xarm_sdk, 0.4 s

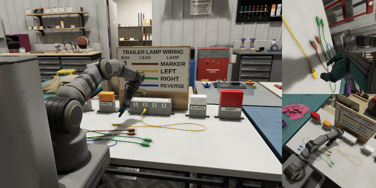R 481 -48 69, -4 47 -88, -100 -8 0, 16, tips 13 19 105, 13 60 105, 6 36 62. Base. Camera -447 -358 463, 94 20 -29, 21 -98 -3
arm.set_servo_cartesian([480.9, -47.8, 69.3, 179.7, 28.0, -85.3])
arm.set_gripper_position(174)
arm.move_thumb(13.0, 19.0, 104.8)
arm.move_index(12.9, 59.9, 105.4)
arm.move_middle(5.6, 36.3, 61.9)
base.move(0.0, 0.0, 0.0)

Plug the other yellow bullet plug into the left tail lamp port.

arm.set_servo_cartesian([481.0, -39.8, 60.1, 179.9, 30.0, -87.0])
arm.set_gripper_position(173)
arm.move_thumb(13.1, 19.0, 104.8)
arm.move_index(12.8, 59.7, 105.4)
arm.move_middle(5.5, 36.5, 61.8)
base.move(0.1, 0.0, 0.0)
